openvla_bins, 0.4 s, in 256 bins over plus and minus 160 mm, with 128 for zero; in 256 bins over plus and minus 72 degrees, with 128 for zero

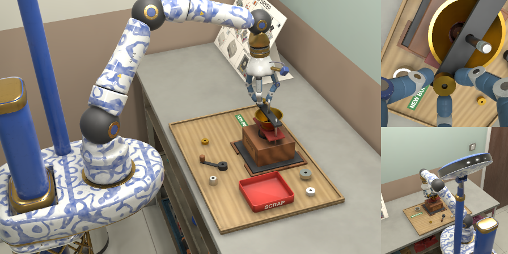R 223 -88 1733, 9 88 47, -96 21 -20, 27, tips 0 -22 147, 18 11 147, -19 11 147. Base. Camera 1115, -6 -82 -57

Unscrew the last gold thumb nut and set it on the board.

128 128 128 128 128 128 11 128 136 125 121 123 125 135 124 125 128 128 128
